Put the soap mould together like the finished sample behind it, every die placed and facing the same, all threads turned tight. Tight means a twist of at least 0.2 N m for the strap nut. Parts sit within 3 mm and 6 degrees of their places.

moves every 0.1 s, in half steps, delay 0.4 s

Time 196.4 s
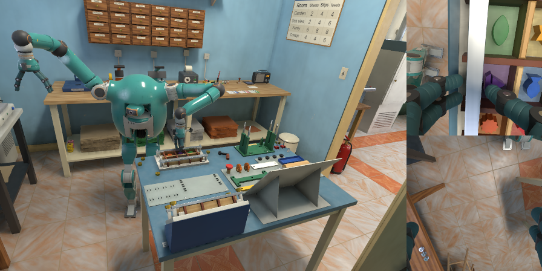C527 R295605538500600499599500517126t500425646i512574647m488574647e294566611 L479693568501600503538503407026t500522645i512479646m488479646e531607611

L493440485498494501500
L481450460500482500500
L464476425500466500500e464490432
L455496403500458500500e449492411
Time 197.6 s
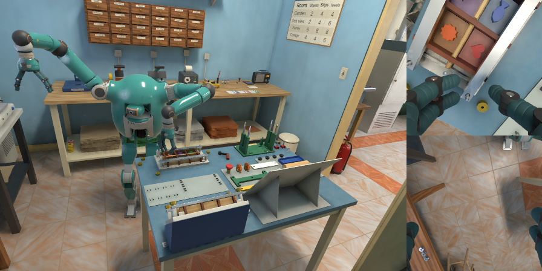C527 R295605538500600499599500517126t500425646i512574647m488574647e294566611 L463680534500600502580501440033t500525645i512476646m488476646e514604587

L494550481
L499534496
L501516502
hold
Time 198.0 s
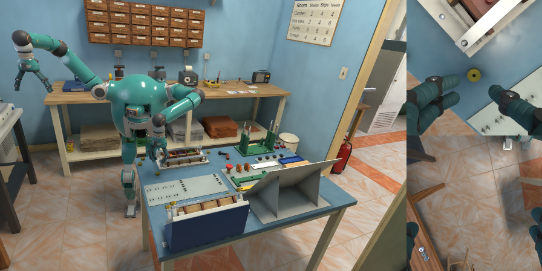C527 R295605538500600499599500517126t500425646i512574647m488574647e294566611 L455686516500600501593501463033t500525645i512476646m488476646e500609574

hold
hold
L502518499499494498500
L502536499499490498500
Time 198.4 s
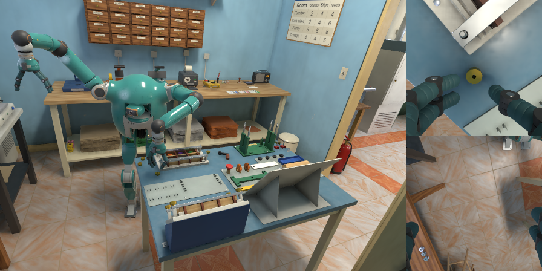C527 R295605538500600499599500517126t500425646i512574647m488574647e294566611 L454692515500600500594500465033t500525645i512476646m488476646e498614572

L503544501500492500500
L503540501500494500500t500497500i500504500m500503500
L500532500m500504500
L500522500i500504500
L500510500t500497500i500504500m500504500
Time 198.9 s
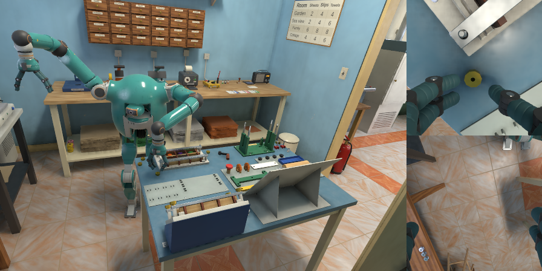C527 R295605538500600499599500517126t500425646i512574647m488574647e294566611 L455696515500600500595500468033t500525645i512476646m488476646e498615572

Lt500497500i500504500m500504500
Li500504500m500504500
Lt500497500i500504500m500504500
L500500500t500497500i500504500m500504500
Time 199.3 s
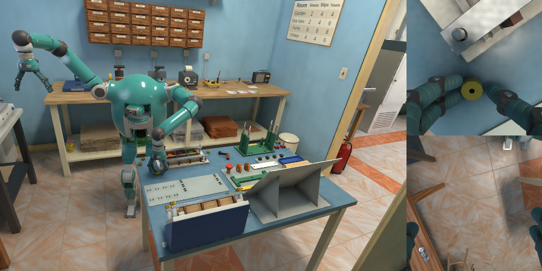C527 R295605538500600499599500517126t500425646i512574647m488574647e294566611 L455703515501600500596499471027t500523645i512479646m488479646e497619571

Lt500501500i500505500m500501500
Lt500497499i500503499m500503499
Lt500489496i500508497m500508497
L500498500t500481493i500511495m500513495
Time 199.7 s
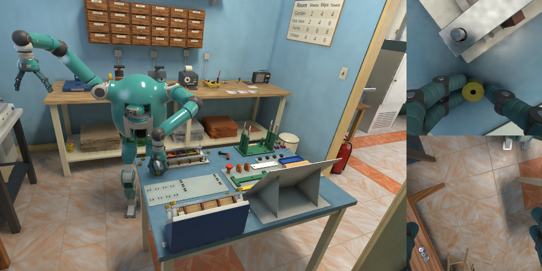C527 R295605538500600499599500517126t500425646i512574647m488574647e294566611 L455703515501600500596500471020t500520645i512483647m488483646e497619571

L500480500t500486494i500508496m500510496
L500456500t500487495i500509496m500512496
L500424500e508454512
L508404506500496500500t500487495i500510497e511444515
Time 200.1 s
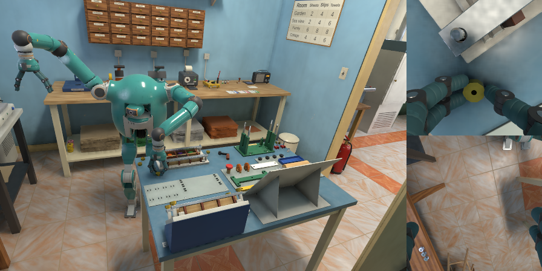C527 R295605538500600499599500517126t500425646i512574647m488574647e294566611 L455703515501600500596499471016t500518645i512486646m488484646e497619571

L534412523500482500500e535448533
L566436542500470500500e557456549
L589466556501460502500t500486494i500511496m500513495
L601490563501454502500t500485494i500512496m500514495
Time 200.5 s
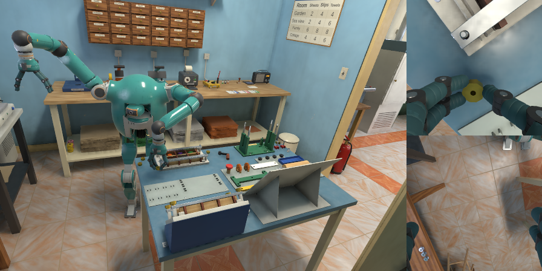C527 R295605538500600499599500517126t500425646i512574647m488574647e294567611 L455691515500600500596500471016t500518644i512486646m488484646e498614572

L604498564502452499500t500483493i500513495m500515494
L604500564502452499500t500482493m500516494
L604500564502452499500t500482492i500514494
L604500566500452500500t500482492m500517493
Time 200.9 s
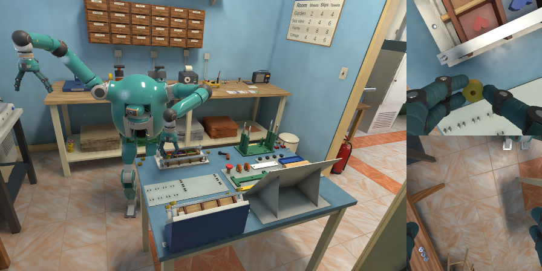C527 R295605538500600499599500517126t500425646i512574647m488574647e294567611 L473679527500600499600500501016t500517644i512486646m488484646e514604588

L604500566500452500500e546498593
L602502565502454499500i500512495e536498587
L597502562502456499500e527500582
L588504554500460500500
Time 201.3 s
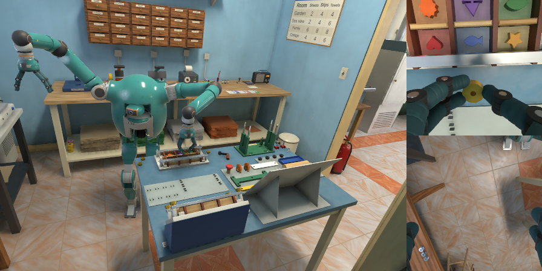C527 R295605538500600499599500517126t500425646i512574647m488574647e294567611 L493679540500600500595500533015t500517644i512487646m488484646e525603602

L557518537500472500500
L526530517502486499500
L508522504
L502508499
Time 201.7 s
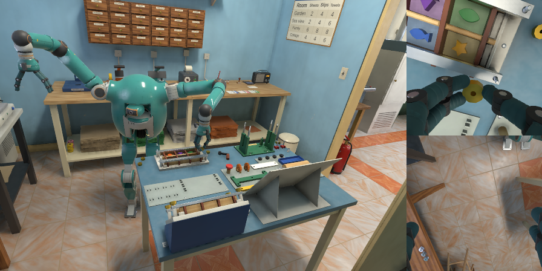C527 R295605538500600499599500517126t500425646i512574647m488574647e294567611 L515679554500600500578500563015t500517644i512487646m488484646e534603622

hold
hold
L497504499497480499500
L495508497495462497500
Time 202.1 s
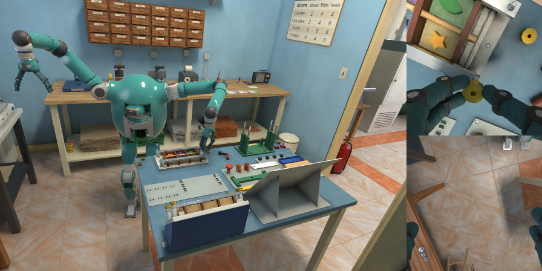C527 R295605538500600499599500517126t500425646i512574647m488574647e294567611 L521684558500600501571499570015t500517644i512487646m488484646e535605627

L496508499496472499500
L498508501
L500508500
L500506500
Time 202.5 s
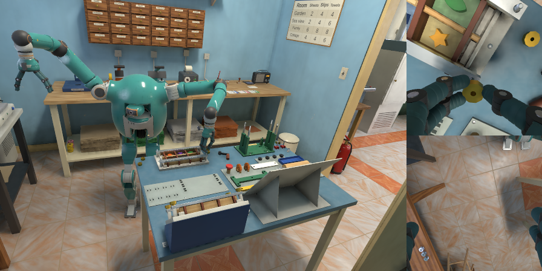C527 R295605538500600499599500517126t500425646i512574647m488574647e294567611 L521685557502600499560500580015t500517644i512487646m488484646e535605628

L500504500
hold
hold
hold
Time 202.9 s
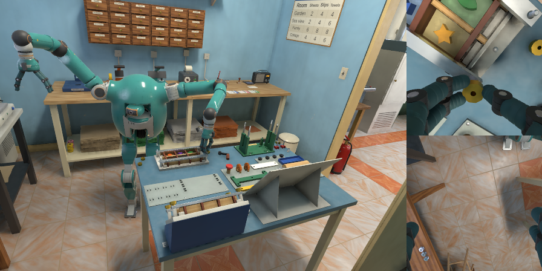C527 R295605538500600499599500517126t500425646i512574647m488574647e294567611 L520687557501600498557501582015t500517644i512487646m488484646e536605628

L500504500
L500510500t500484493i500510496
L500510500m500516493
L500508500500508500500t500485494m500516494
L502504499500548500500i500509496
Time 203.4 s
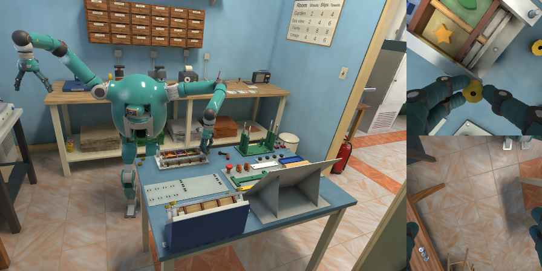C527 R295605538500600499599500517126t500425646i512574647m488574647e294567611 L520687557501600498557501582015t500517644i512487646m488484646e536605628

L503502501500592500500m500515494
L503502501499612498500
L504502501501616497500e497494499
L504502499501616497500
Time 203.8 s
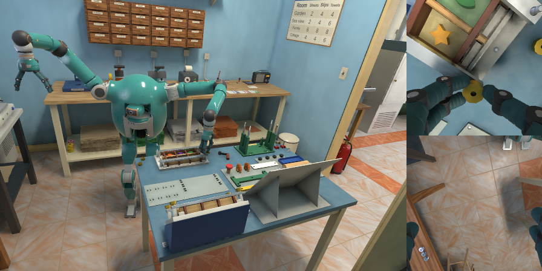C527 R295605538500600499599500517126t500425646i512574647m488574647e294567611 L520689557501600498563501578015t500517644i512487646m488484646e536606627

L504502499502616499500
L504502499500616500500
L503502497499616498500
L503502497499616498500
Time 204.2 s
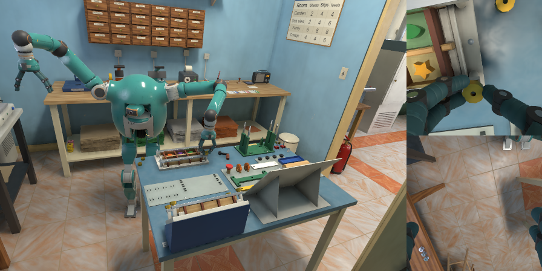C527 R295605538500600499599500517126t500425646i512574647m488574647e294567611 L521689557500600498600501505015t500517645i512487646m488484646e536606628

L501502497501616497500
L501502496499616498500e496496489
L501502496500616500500
L499502496500616500500
